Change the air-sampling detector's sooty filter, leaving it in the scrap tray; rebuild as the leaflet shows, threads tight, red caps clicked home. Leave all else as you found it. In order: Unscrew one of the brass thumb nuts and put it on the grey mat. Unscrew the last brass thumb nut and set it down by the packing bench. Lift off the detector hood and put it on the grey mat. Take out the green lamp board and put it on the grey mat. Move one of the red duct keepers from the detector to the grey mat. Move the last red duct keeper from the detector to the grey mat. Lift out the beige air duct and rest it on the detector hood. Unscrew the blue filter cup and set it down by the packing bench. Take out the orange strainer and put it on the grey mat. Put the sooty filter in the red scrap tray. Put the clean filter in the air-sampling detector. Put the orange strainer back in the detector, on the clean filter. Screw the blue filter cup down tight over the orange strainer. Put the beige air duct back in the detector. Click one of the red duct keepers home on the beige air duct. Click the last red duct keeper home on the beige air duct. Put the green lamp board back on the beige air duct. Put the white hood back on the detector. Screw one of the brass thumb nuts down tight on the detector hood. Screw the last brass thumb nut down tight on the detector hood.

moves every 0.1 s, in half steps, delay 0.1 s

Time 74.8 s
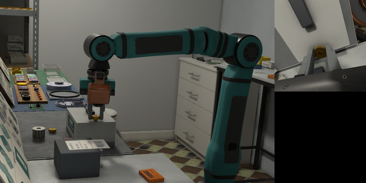C510 R471584583499600500594501534026

R502494501501364498500
R502494501501364498500
R501494501500364500500
R503496500500364500500
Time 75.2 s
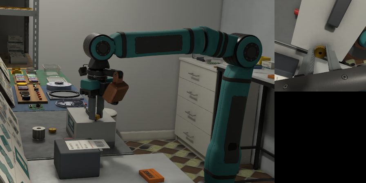C510 R471583583500600500543500590026

R503496501500370500500
R502496501500406500500
hold
hold
